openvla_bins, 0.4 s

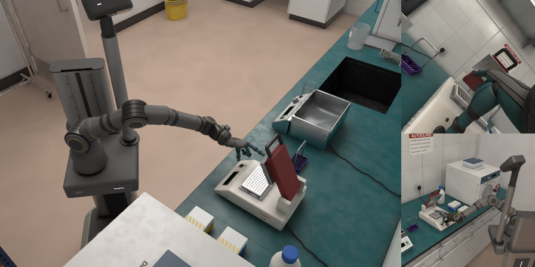R 196 100 1344, 51 82 27, 62 -13 -78, 81, tips 10 -20 99, 20 109 93, 5 38 52. Camera 1955, 0 -73 -69

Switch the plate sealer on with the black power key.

133 139 133 128 128 128 255 128 128 128 128 128 128 128 128 128
